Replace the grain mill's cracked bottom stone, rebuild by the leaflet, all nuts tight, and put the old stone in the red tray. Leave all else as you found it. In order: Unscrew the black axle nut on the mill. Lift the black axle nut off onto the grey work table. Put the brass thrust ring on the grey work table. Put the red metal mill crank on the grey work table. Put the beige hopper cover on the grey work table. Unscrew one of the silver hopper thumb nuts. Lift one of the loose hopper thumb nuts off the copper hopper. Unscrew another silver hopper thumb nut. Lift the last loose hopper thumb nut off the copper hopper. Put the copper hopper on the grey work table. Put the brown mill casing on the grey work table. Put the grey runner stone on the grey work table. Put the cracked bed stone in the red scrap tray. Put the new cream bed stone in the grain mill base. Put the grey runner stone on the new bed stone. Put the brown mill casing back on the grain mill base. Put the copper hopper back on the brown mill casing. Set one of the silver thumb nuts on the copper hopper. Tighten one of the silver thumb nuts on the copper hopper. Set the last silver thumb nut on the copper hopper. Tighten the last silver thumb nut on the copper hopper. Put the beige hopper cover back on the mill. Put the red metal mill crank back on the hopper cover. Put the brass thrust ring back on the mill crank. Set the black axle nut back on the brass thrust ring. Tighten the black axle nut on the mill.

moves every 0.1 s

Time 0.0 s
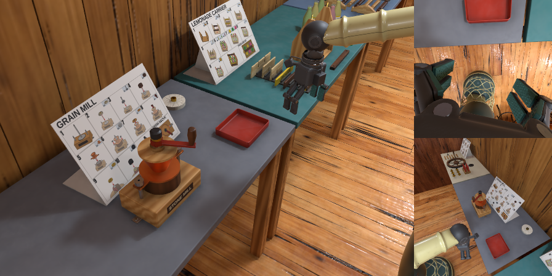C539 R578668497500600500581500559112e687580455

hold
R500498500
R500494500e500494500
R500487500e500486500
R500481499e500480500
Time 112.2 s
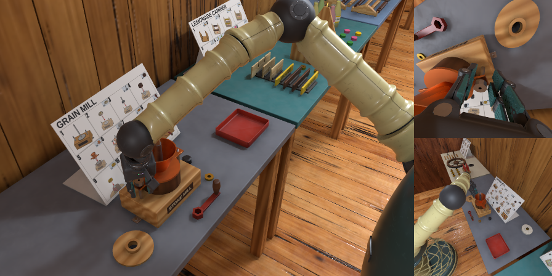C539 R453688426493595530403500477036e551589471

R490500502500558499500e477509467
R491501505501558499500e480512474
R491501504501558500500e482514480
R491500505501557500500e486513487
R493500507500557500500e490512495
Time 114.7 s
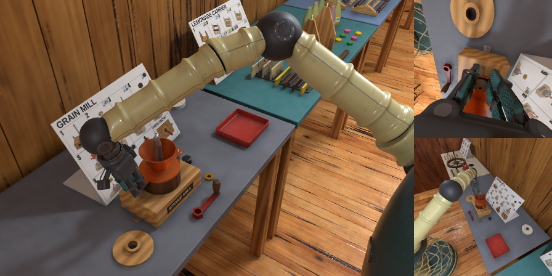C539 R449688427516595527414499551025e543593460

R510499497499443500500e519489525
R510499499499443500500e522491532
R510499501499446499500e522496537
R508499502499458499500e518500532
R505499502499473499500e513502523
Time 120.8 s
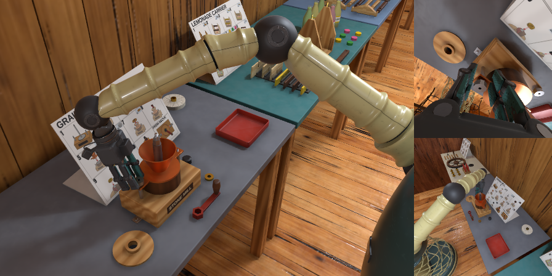C539 R447688433530595494519500598035e541597462

hold
hold
hold
R500499500500500500465
hold
hold
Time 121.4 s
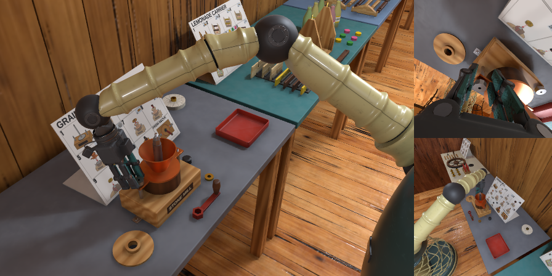C539 R447688433530595494521500598026e541597462

hold
R500500499500495500500
R501500496500475500500
R501500492500454500500
R503500490500444500500e498498493
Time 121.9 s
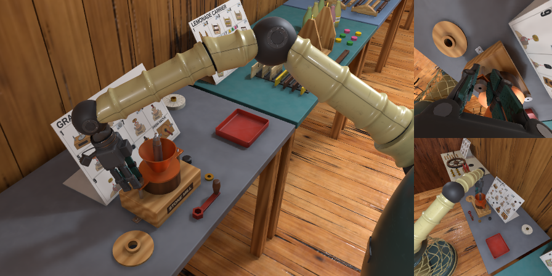C539 R447688432531595502495500600025e540597459

R505500491499443500500e503494499
R507500493499444500500e508490504
R508500494499443500500e513488511
R510500496499442500500e516487519
R510499498499443500500e519489526
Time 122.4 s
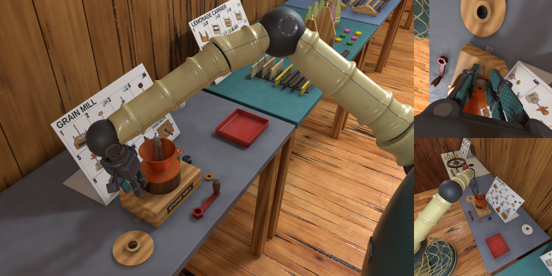C539 R450688427509595530405499531025e545591462

R510499500499443499500e522492533
R510499502500446499500e522497537
R507499503500458499500
R505499503500472499500
R502499501500486499500
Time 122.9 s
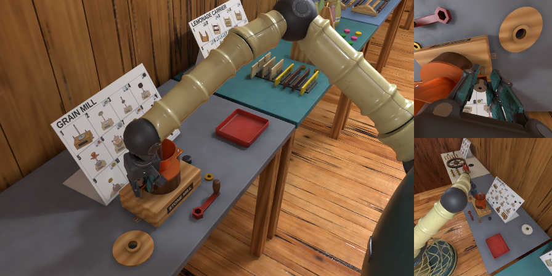C539 R455688427484595527414500448025e555589478

hold
hold
R500499500500500500500
hold
R497499499500513500515
R493500498500536499510e483500473
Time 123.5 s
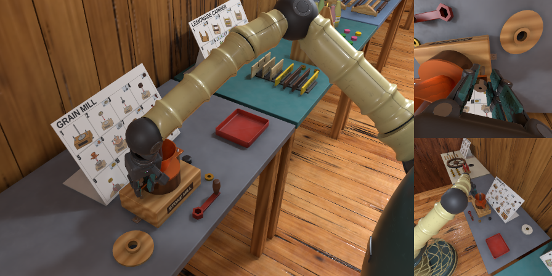C539 R455688427485595527413500451026e555589477

R490500498500552499500e477504465
R489501498500558500500e477507464
R490500501501558500500e479510469
R491499503501557499500e482512477
R492500505500557500500e484513485
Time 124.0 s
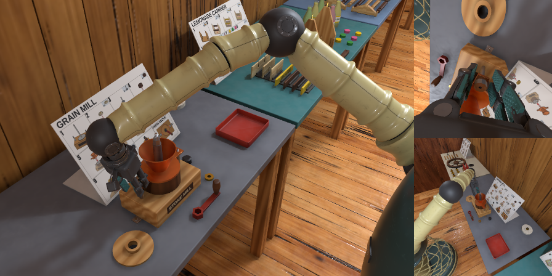C539 R449688427516595526414500551035e543593461

R493501508501558500500e488513492
R495500510501557499500e493511499
R497499510500557500500e498506506
R499500509500549500500e503502510
R500500507500536500500
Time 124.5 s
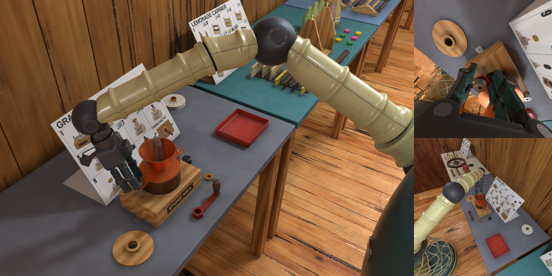C539 R447688432531595502494500600035e540597461

R500500504500521500500
R500500501500508500500
hold
hold
R501500499500500500465
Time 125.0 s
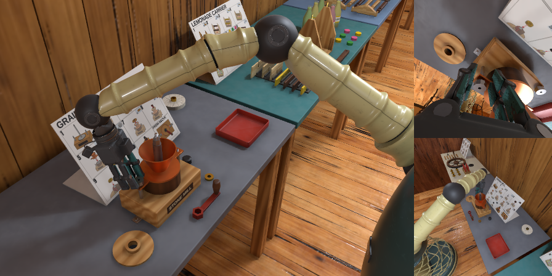C539 R447688433530595494520500598035e541597462

hold
hold
R500500500
R500500499500496500500
R500500496500475500500
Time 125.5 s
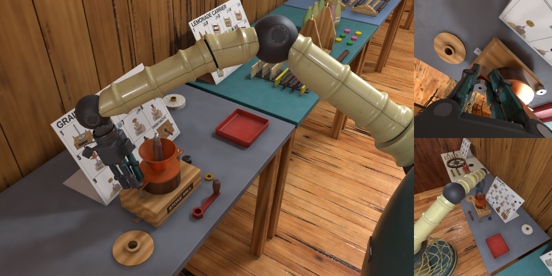C539 R447688433531595494518500598025e541597462

R501500492500454500500e495502490
R502500490500444501500e499498493
R505500491499443501500e504492498
R506500492499443500500e508489503
R508500493500443500500e512488511
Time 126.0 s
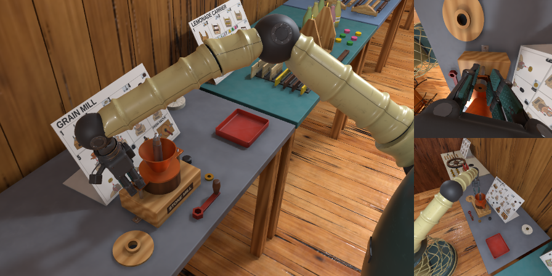C539 R449688428521595523428500569025e542594459

R509500495500443500500e516488518
R510500497499443499500e519489525
R510500500499443499500e521492532
R510499502500445499500e522496537
R508499502500458499500e518501532
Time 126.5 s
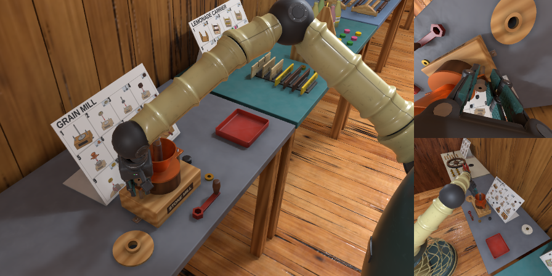C539 R453688427493595530402499478025e552589474

R505499502500473499500
R502499501500487499500
R501499500500496499500
hold
hold
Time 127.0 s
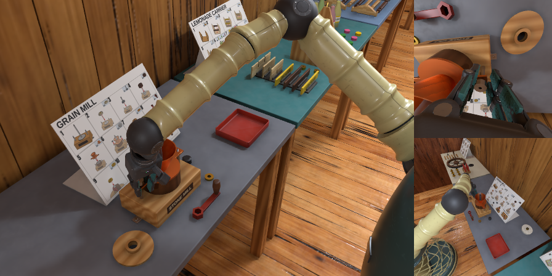C539 R455688428482595526417500445025e556589480

R496499498500524499515
R491500497500548499510e478500464
R489500496500558499500e475505462
R490501500500559499500e477509467
R491500503500558500500e480511473
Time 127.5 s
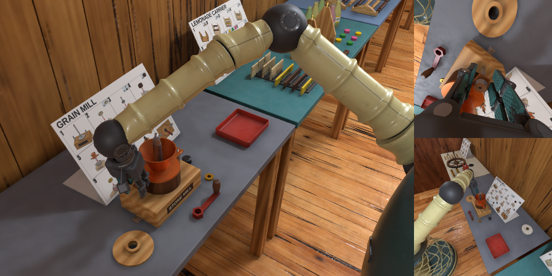C539 R451688427510595529405500532035e546591465

R491500505501557500500e483513480
R492500506501557499500e486514488
R493500508500557499500e490513495
R496500510500557500500e496508503
R498500510501555500500e501504509
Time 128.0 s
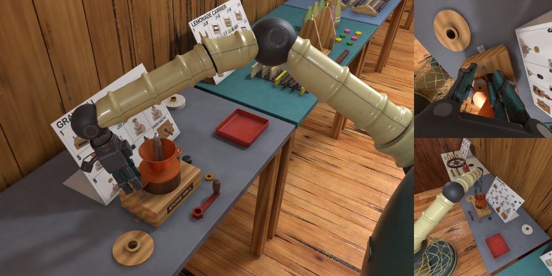C539 R447688431531595505484500599035e540597460

R499500508501543500500
R500500505500528500500
R501500502500514500500
hold
hold
hold
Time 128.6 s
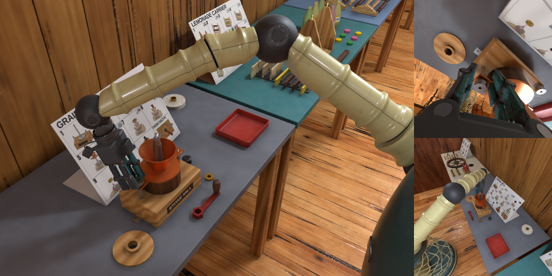C539 R447688433530595494520500598035e541597463

R500500500500500500465
hold
hold
hold
R500500498500487500500
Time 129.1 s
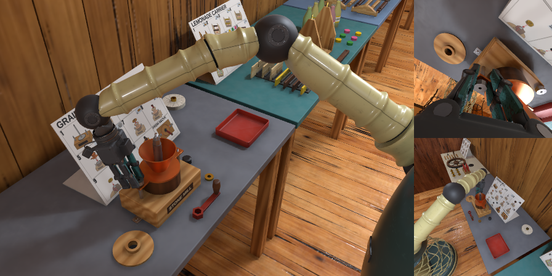C539 R447688433530595494520500598025e541597463

R500500493500463500500
R501500490500447500500e497501491
R503499490500443500500e501497496
R505499491499443500500e506492501
R507499493499443500500e511487507
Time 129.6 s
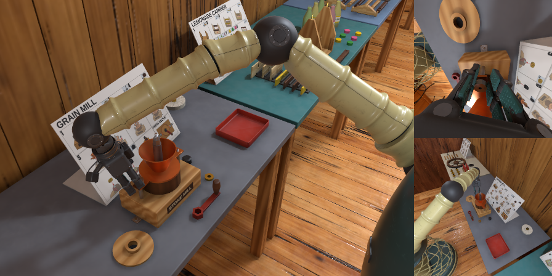C539 R448688428524595521435500576025e541595459

R509499495499443500500e515486515
R510499497499443500500e518487522
R510499499499444500500e521490529
R510499501499444499500e523494535
R509499502499451499500e521499535
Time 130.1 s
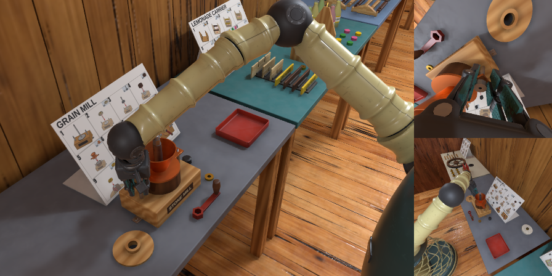C539 R453688427493595530402499478025e551589471

R506499503500465499500e515502528
R503499502500480499500
R501499500500492499500
hold
hold
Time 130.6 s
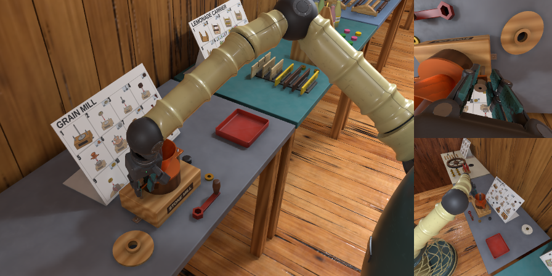C539 R455688427483595526417500445025e556590480

R495499498500524499515
R491499497500549499510e478500463
R489500498500558500500e476504462
R490501501500558500500e478508467
R491500503501558499500e479512473
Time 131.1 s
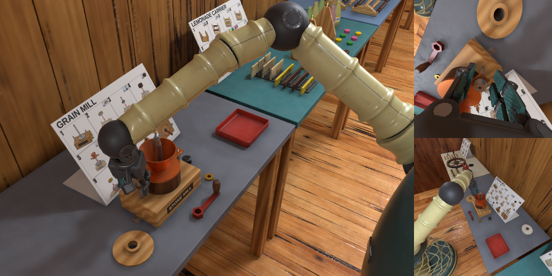C539 R451688427506595530402500521040e546591465

R491500504501558499500e482514480
R491500505501557500500e487513488
R494500508500557500500e491512496
R496500510500557500500e496508503
R498500510500555500500e500504508
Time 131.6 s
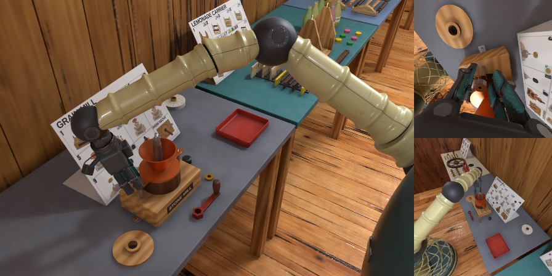C539 R447688431530595508474500596035e540597460

R499500508500543500500e503501509
R501500506500528500500e504499508
R501500503500514500500e502499505
hold
hold
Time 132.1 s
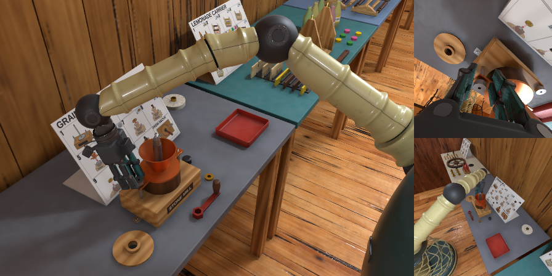C539 R447688433530595493520500598035e541597463

hold
R500499499500500500465
hold
hold
hold
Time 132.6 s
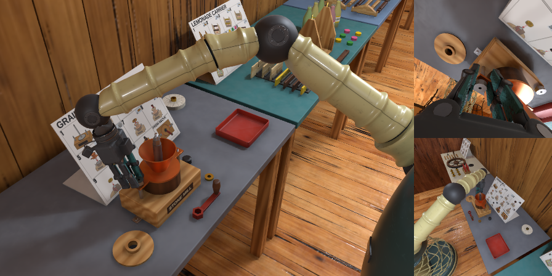C539 R447688433530595493520500598026e541597463

R501500499500496500500
R501500495500476500500
R501500491500454500500
R503500489500444500500e498498492
R505500490499442500500e503495500
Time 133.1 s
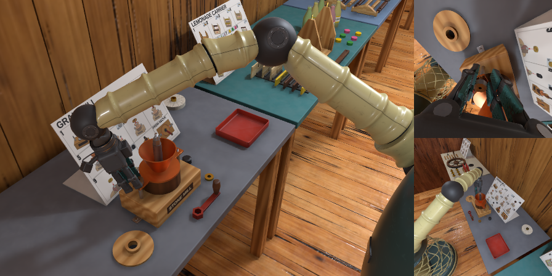C539 R447688430530595509474499597026e540597459

R507500492499443500500e507491505
R508500493499443499500e512489512
R509500495499443499500e515489519
R510499497499443499500e518490525
R510499500499443498500e521493532
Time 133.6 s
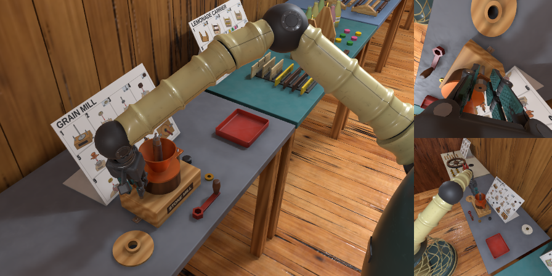C539 R452688427502595531401498511025e547590466

R510499502499445498500e522497536
R507499502500457499500e517501531
R504499502500472499500
R502499501500487499500
R500499500500496499500
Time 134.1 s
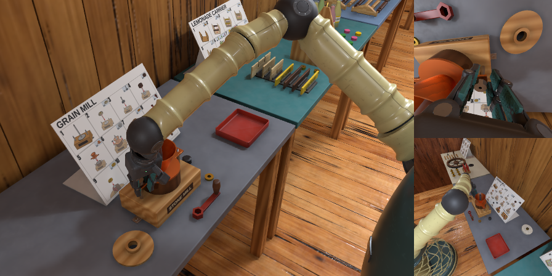C539 R455688427482595526416499446025e556590480

hold
hold
R495500498501524499514
R491500497501549499510e478499462
R489500497501558499500e476505462
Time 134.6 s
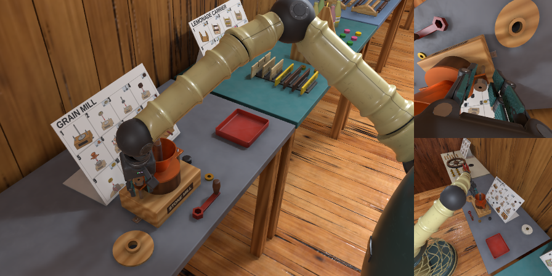C539 R453687427493595530403500477039e551589472

R490500500500558500500e478508467
R491500503500558500500e480511473
R491500504501558499500e482514480
R492500506501557499500e486514488
R494501508501557500500e491511495
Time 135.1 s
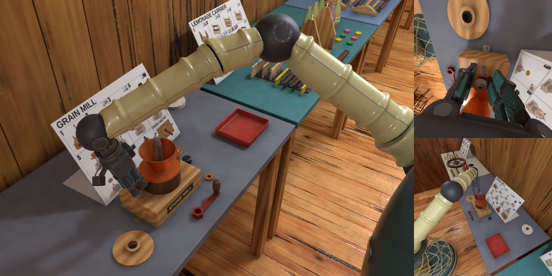C539 R448688428524595520435501576035e541596460

R496500510501557500500e496508503
R498499510500555500500e500504508
R499500508500543500500e504501510
R500500506500528500500
R500500502500514500500
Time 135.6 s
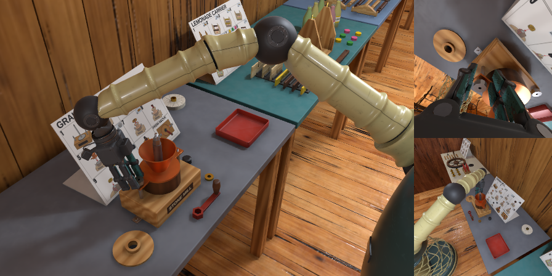C539 R447688433531595495516500599035e541597463

hold
hold
R501499500
R501499500500500500465
hold
